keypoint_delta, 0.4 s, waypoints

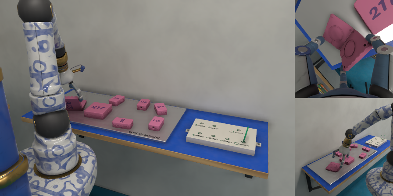R -369 487 1164, 0 94 33, 2 33 -94, 117, tips 0 -62 148, 61 32 148, -60 32 148. Base. Camera 584, 0 40 92, 100 0 0

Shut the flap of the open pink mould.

R500484544498503488500496516t500500500i490497502m509498501 B500500500
